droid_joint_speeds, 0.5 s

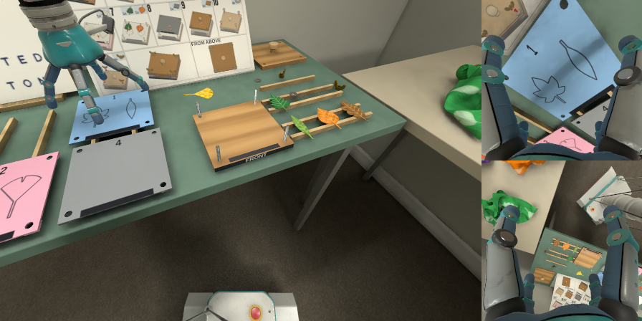R joints 96 99 -59 112 -59 112 133, 322 -401 1243, 0 0 -100, 0 100 0, 126, tips 0 -73 123, 72 0 123, 0 72 123, -72 0 123. L joints 74 52 -91 82 -90 65 -23, 509 287 852, 0 0 -100, 38 -93 0, 126, tips 0 86 115, 86 0 115, 0 -86 115, -86 0 115. Torso joints 485. Base. Head 0 50. Camera 153 0 1074, 64 0 -77, 0 -100 0

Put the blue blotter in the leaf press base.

[0.00, 0.00, 0.00, 0.00, 0.00, 0.00, 0.00, 0.00, 0.000, 0.000, 0.000, 0.000, 0.000, 0.000, 0.000, 0.000, 0.000, 0.000, 0.000, 0.000, -0.01, -0.01, 0.00, -0.01, -0.01, -0.01, -0.01, 0.00, 0.000, 0.000, 0.000, 0.000, 0.000, 0.000, 0.000, 0.000, 0.000, 0.000, 0.000, 0.000, 0.000, 0.000, 0.000, 0.000, 0.00, 0.00]
